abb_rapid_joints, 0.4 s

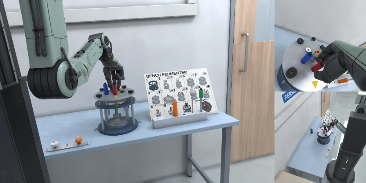R joints -68 -11 124 -5 -74 7, 235 389 245, 2 3 -100, 49 87 3, 29, tips 19 32 148, 31 80 150, 8 80 150, -13 48 78. Torso joints 824. Base. Camera 195 -532 439, 17 96 -24, 98 -19 -8
MoveAbsJ [-68.3,-11.3,124.3,-5.5,-74.3,7.4], vmax, fine, tool0;
g_MoveTo 29.4;
Set_thumb [19.1,31.8,148.2];
Set_index [30.9,80.1,149.8];
Set_middle [8.3,80.3,149.7];
Set_ring [-13.3,48.5,78.1];
Set_torso [824.3];
Set_base [0.0,0.0,0.0];

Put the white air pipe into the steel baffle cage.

MoveAbsJ [-68.3,-10.6,126.1,-5.4,-76.8,7.2], vmax, fine, tool0;
g_MoveTo 29.2;
Set_thumb [19.2,31.2,148.1];
Set_index [30.9,80.0,149.8];
Set_middle [8.6,79.9,149.7];
Set_ring [-13.3,48.7,78.6];
